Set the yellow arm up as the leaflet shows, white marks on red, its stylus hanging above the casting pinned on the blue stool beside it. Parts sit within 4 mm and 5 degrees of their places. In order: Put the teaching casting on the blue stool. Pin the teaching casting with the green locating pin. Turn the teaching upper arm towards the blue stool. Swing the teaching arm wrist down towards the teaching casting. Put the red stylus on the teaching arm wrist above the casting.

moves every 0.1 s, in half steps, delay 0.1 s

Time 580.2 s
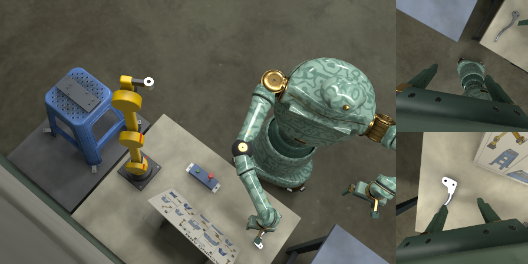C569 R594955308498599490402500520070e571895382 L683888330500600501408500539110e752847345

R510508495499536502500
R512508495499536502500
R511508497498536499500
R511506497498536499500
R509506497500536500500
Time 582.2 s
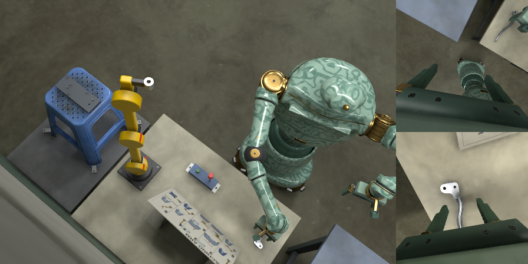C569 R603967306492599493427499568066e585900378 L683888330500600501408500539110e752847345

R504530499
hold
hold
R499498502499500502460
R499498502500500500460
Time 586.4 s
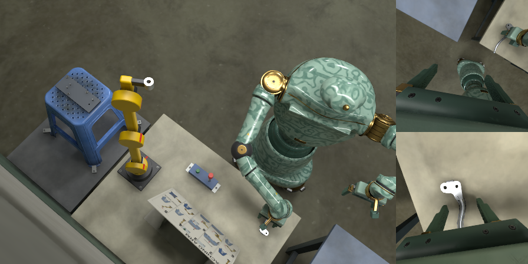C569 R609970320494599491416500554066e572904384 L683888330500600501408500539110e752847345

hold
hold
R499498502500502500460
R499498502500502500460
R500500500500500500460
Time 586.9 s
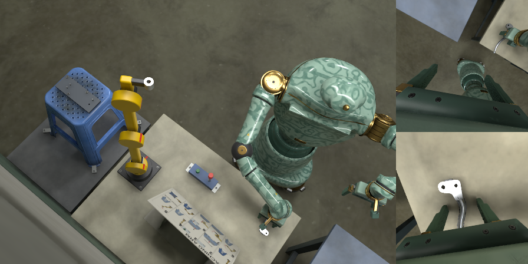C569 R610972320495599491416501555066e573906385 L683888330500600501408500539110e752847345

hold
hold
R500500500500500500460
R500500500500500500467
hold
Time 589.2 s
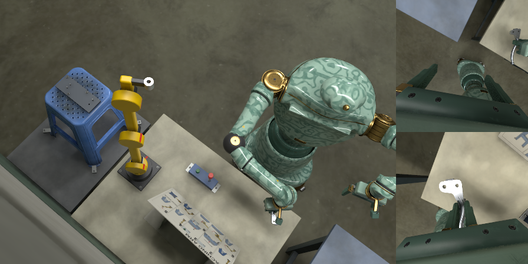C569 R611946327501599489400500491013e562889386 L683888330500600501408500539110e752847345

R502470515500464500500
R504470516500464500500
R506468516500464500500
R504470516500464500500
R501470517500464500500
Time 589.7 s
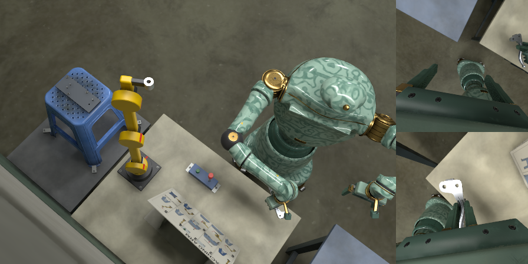C569 R612937331505599490410500457013e559884388 L683888330500600501408500539110e752847345

R503470518502464501500
R504468516502464501500
R504470516501464498500
R504470516501464498500
R503468518500464500500
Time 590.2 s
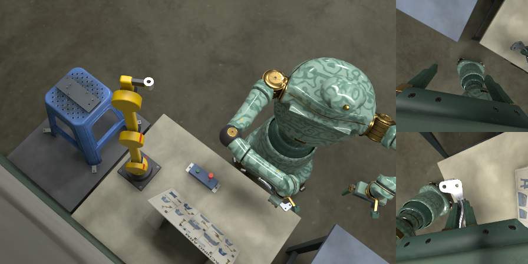C569 R613929336508599492431500428013e557877390 L683888330500600501408500539110e752847345

R504470516500464500500
R502476513500470500500
R501482511500478500500
R500488506500488500500
hold
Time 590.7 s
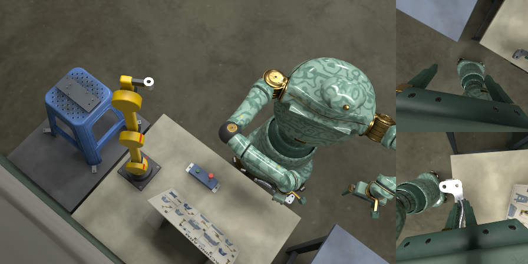C569 R614923339509599494453499412013e555872391 L683888330500600501408500539110e752847345

hold
hold
B500499500
B500496500
B499492499
B498488498
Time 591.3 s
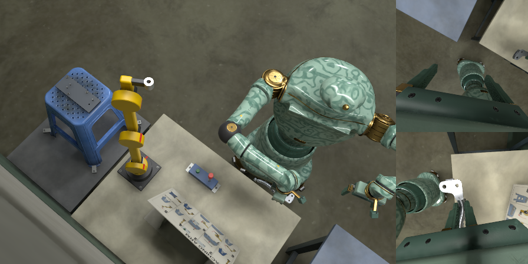C569 R613923339509599495453500412013e555871392 L682888330500600501408500539110e751847345

B498484498
B498480498
B497476498
B496472497
R499498502 B496468496
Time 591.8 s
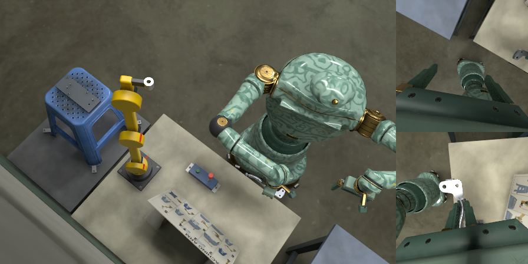C569 R602923346509599495453500412013e546871398 L671888336500600501408500540110e742847349

B496464496
B495461496
B494457496
B494454495
B494452494
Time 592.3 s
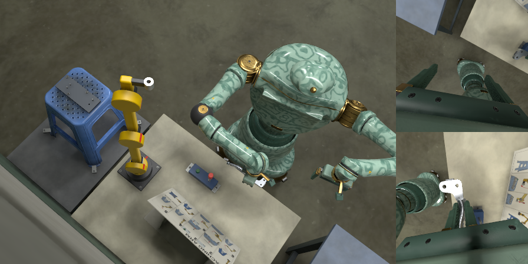C569 R582923358509599494451500413013e527871410 L651888347500600501409500542110e722847359

B494449494
B493446494
B493444494
B493442494
B492440494
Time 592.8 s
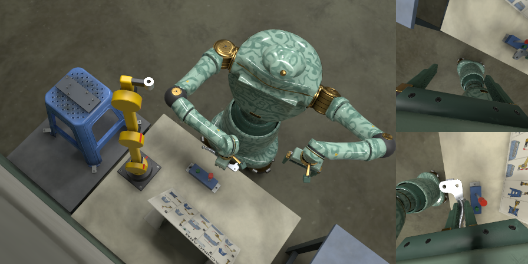C569 R554923375509599494449500414013e501871428 L622888363500600501410500544110e695847373

B492438493
B492437493
B492436493
B492435493
B491434493
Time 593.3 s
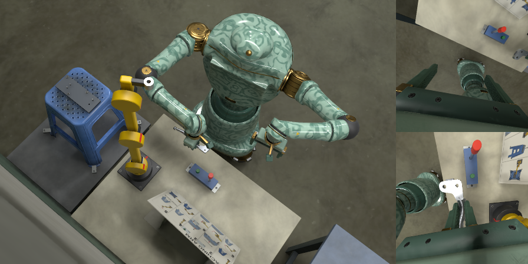C569 R521923397509599494447500415013e470871451 L589888383500600501411500546110e663847390

B491434493
B492434493
B492434493
B491435493
B491436493
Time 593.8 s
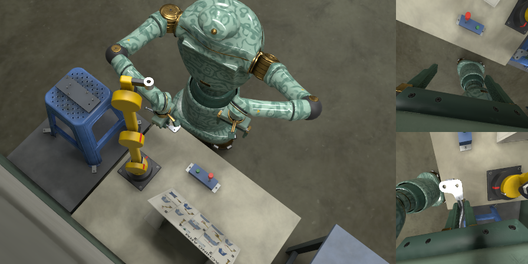C569 R488923420509599494445500417013e439871476 L556888404500600501413500549110e629847409

B492436493
B492437493
B492440493
B493442494
B493443494
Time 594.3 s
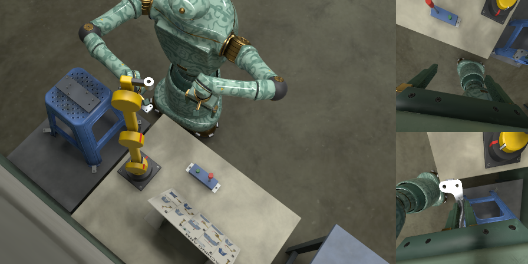C569 R457923443509599493442500418013e409872500 L524888425501600501414500551110e598847429

B493445494
B493448494
B494451495
B494454495
B494457495
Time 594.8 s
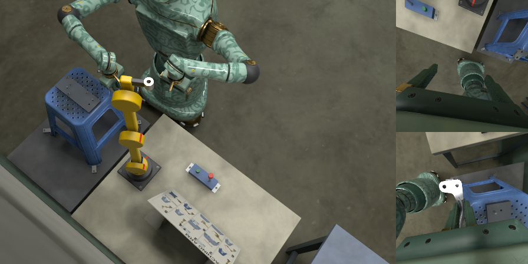C569 R432923463509599493441500420013e384871521 L499888444500600501415500553110e571847446

B495460496
B496463496
B496467496
B496471497
B497474497
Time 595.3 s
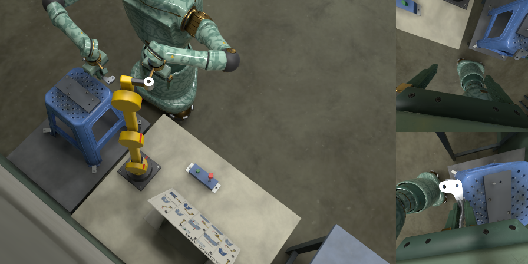C569 R414923477509599493439500421013e367871537 L480888457501600501416500554110e553847459

B498478498
B498483498
B498487498
B499491499
B499495500
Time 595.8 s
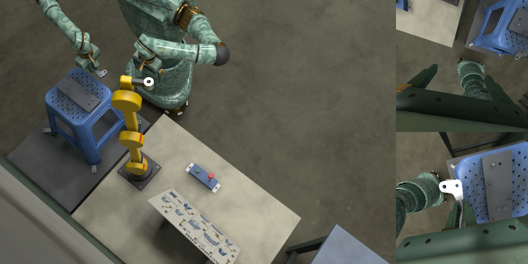C569 R405923484508599493439500421013e358872546 L472888464501600501416500555110e543847465

hold
hold
hold
hold
R489506482500496500500 L514516479498494499460
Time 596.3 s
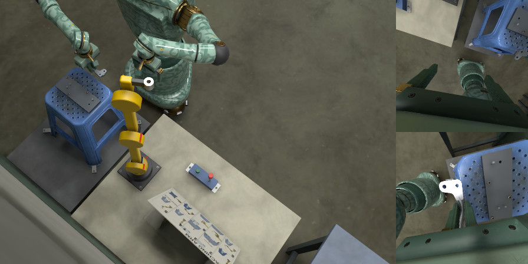C569 R405923485508599493439500421013e357871547 L471888464500600501416500555110e542847466

R478512462500492500500 L532532455496488501460
R472516446500490500500 L543546438495484503460
R469518441498490499500 L548550431493480502470
R473516450498492499500 L551552427492480500500
R479510465498494499500 L551552427492480500500
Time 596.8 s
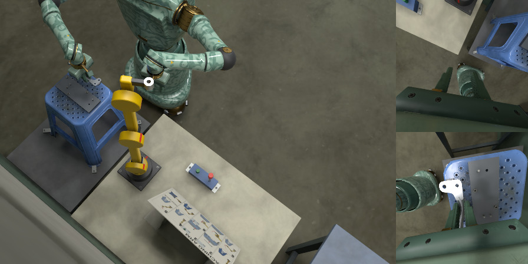C569 R398927473510599494445501416013e361873542 L481899449499600497410501543044e550856466

R489504482 L551552427494480500500
R497500495 L551552427493480502500
R500498500499500502500 L551554427491480502500
L551552427492480500500
L551552427492480500500
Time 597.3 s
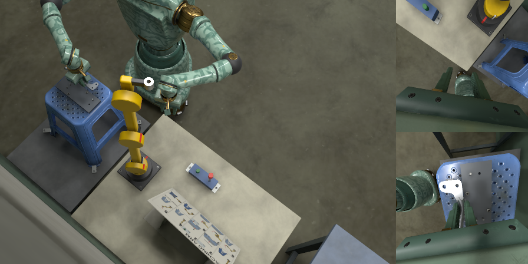C569 R396928469509599494447500415013e363874540 L495914429500600491403502524044e558867467

L549552427491480502500
L549552427491480502500
L551552427491482502500
L551552427491482502500
L549552427491480502500
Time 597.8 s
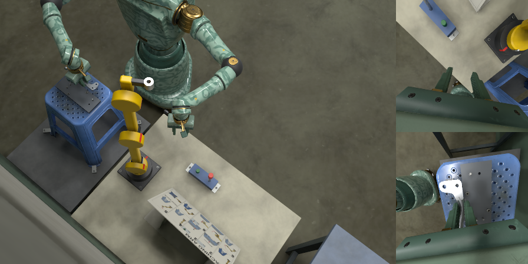C569 R396928469509599494447500415013e363873540 L509929408501599485400502506044e560874467

L549550427491480502500
L549550427491480502500
L549552427491480502500
L546550430491482502500e464512479
L538540442492486500500
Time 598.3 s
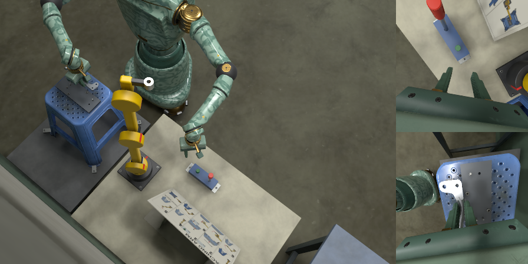C569 R396928469509599494447500415013e363873540 L523944388504598480401501486044e555880463

L528526456492488500500
L515514477
hold
hold
hold
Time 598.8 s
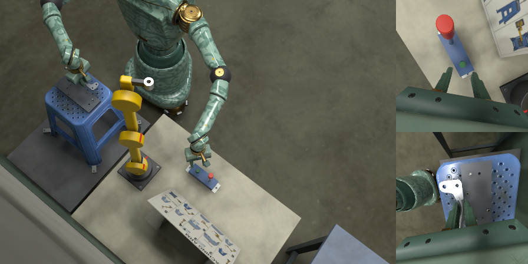C569 R396928469509599494447500415013e363873540 L528949380505597476402500479044e549882460

hold
hold
L500498500
R496502493 L501508496
R491510474 L500524492
R487518459 L502538486
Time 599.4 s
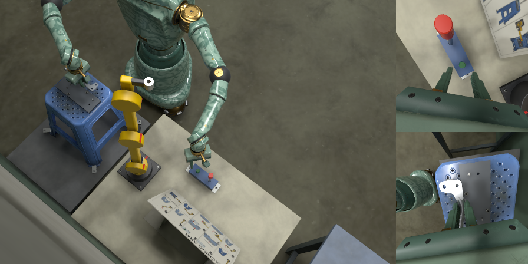C569 R395929467509599494447500415013e364874539 L528951380505597476402500479044e548882460

R483520451 L505544485
R483518453 L504540487501500502500
R486514463 L503532488
R493510475 L503522490
L501510496
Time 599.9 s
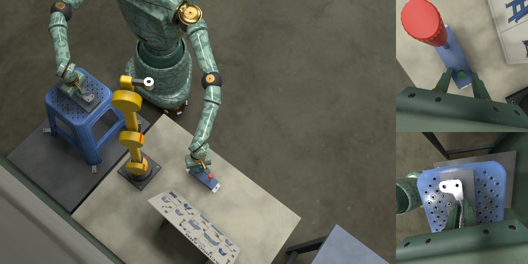C569 R391935456509599495447501415013e374877531 L529962375504597477402499479044e540889457

R498498499498500499500
hold
L501498502500500500460
L501498502500500500460
L499498502500500500470
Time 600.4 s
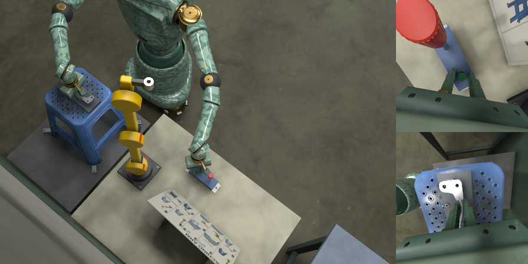C569 R391935455509599494447500415013e376877530 L529962375504597477402499480017e539890457

hold
L500498500
hold
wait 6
L499498502
hold
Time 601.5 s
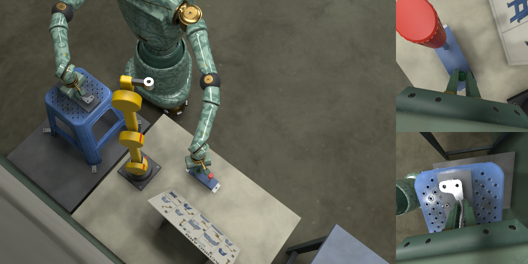C569 R391935455509599494447500415013e376877530 L529962375505597477402500480016e538890457

hold
R502508501 L499474502
R502520501 L499452502
R499522502 L499448502
R501524502 L500458500
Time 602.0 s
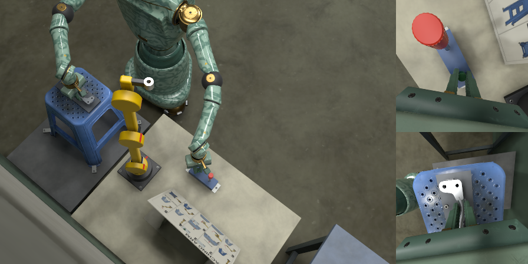C569 R391937455510599494447500415013e376879530 L529957375505597477402500480016e541888457

L502476501500498500500
R499502502
hold
L500498500
hold
hold
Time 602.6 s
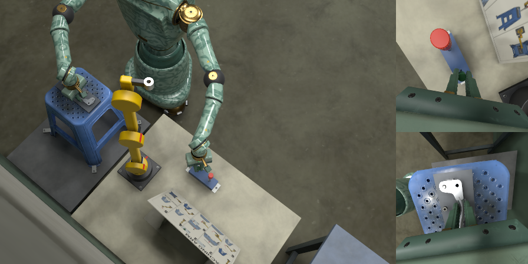C569 R391940455509599494447500415013e376880530 L529952375505597477402500479016e542885458

R500500500500502500517 L475492522500504500500
R499496502 L448484543500508500500
R501470504 L434480555500510500500e535472515
R497444510 L425478563500510500500
R489440538 L422478567500510500500
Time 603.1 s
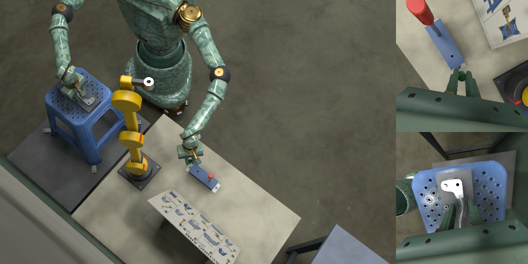C569 R391936456509599494446500416030e375879531 L517949385504597476401500485016e548881460

R478448567 L419476568502510501500
R469460583 L418474567502510501500
R469472591 L418474567500512500500
R470478593 L419474568500512500500
R468480595e439496578 L420470566502510501500
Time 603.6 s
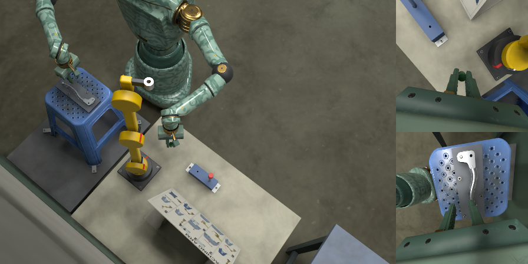C569 R384924475509599493446499416030e358871546 L495942403501597475400500495016e550877461

R468480595 L420470566502510501500e472476490
R468480595 L420470566500510500500e466474488
R468480595 L420468566500512500500e462472489
R470480595 L421468564502512501500
R470478593 L417468561502510501500
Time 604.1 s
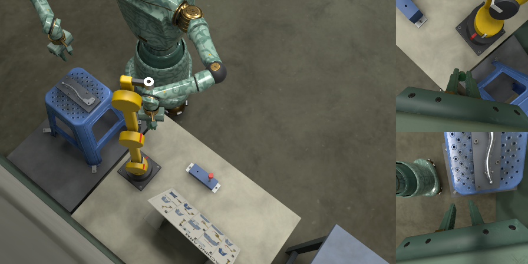C569 R375918500509599492446498416030e343869569 L473934421499597475400500505016e542871458

R468480593 L416472559500510500500
R468480593 L411474555500512500500
R471480590502498499500 L408476550499512502500
R476482574 L405476545499510502500
R482486553 L405480541500510500500
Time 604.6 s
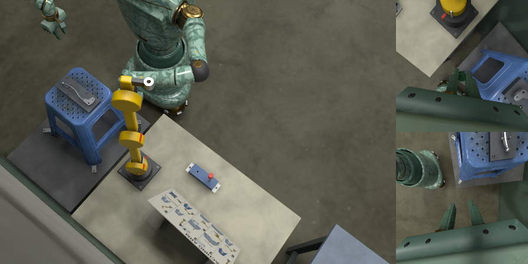C569 R366913525509599493446499416030e338869595 L448927436496597476401500516016e524864456

R492494529 L402484536500512500500
L401486533501512502500
L399486531501512502500
L400488527499512502500
L403494526498510501500
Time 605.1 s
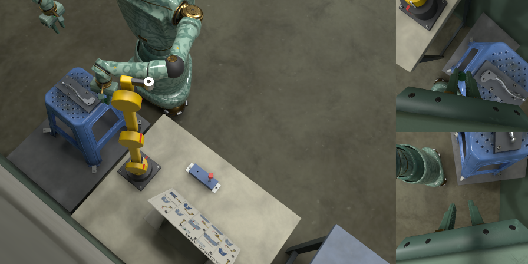C569 R364912530509599494447500415030e338869602 L420923445494597477403500526016e498861458

L410502521498508501500
L430516513499506502500
L451526502
L476518497
hold
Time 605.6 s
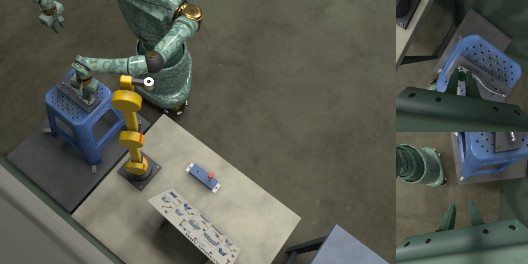C569 R364912530509599494447500415030e338869602 L400926449493597477405500531016e477866465

hold
hold
hold
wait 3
L502504499502500499500
L503510497
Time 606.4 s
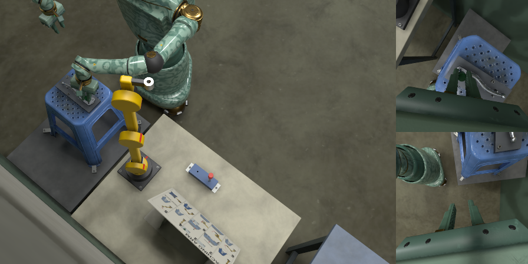C569 R364912530509599494447500415030e338869602 L400927449492597477405500531016e476867466

L503510497
L501508496
L501510498
L500512500
L502508501
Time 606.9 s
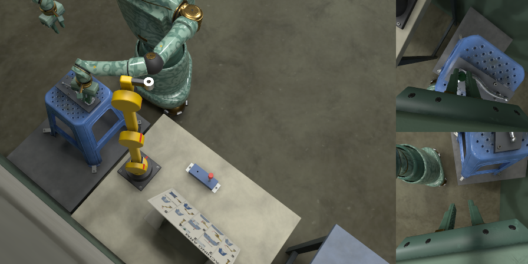C569 R364912530509599494447500415030e338869602 L401930448493597478405500531016e476869465

hold
hold
hold
L499508502
L500518500
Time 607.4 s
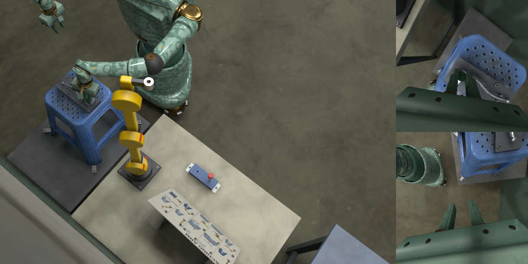C569 R364912530509599494447500415030e338869602 L401931448493597478405500531016e476870465

L500520500
L502518501500500500516
L502510501
hold
hold
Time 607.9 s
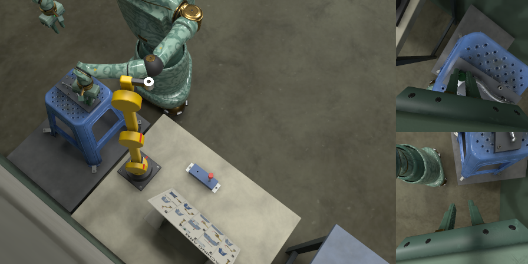C569 R364912530509599494447500415030e338869602 L401935448493597478405500531016e476872465

hold
hold
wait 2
L505470504
L515442505496500501534
L538434490484498504500
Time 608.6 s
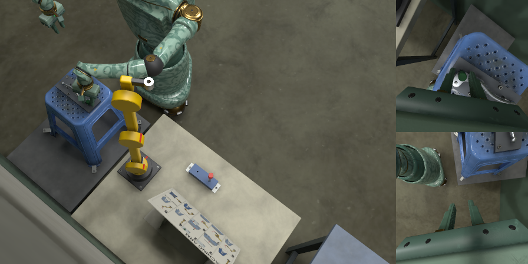C569 R364912530509599494447500415030e338869602 L401933448493597478405500531032e477871465

L563440471473496507500
L575446458469494507500
L578452454467494507500
L578452454467494505500
R499498502 L577452452467492505500
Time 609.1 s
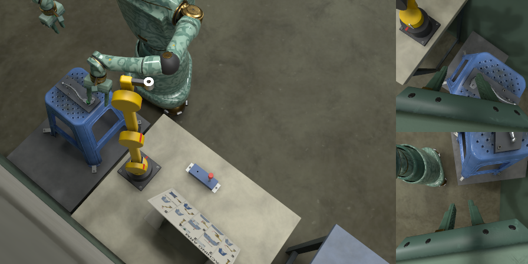C569 R364912530509599494447500415030e338869602 L417917440488589455404501528066e495858460

L574454447467492507500
L571456444465494506500
L568458439465494506500e565490500
L563458435467494507500
L559460434467494507500
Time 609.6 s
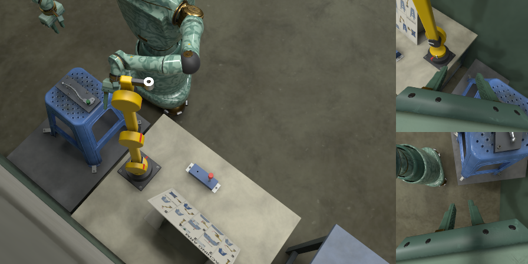C569 R364912530509599494447500415030e338869602 L437905425486569429402503521066e515853459

L558462430467494507500
L554462424467492507500
L552464424465492506500
L550464423465494506500e537520501
L549464427467494507500e535518502
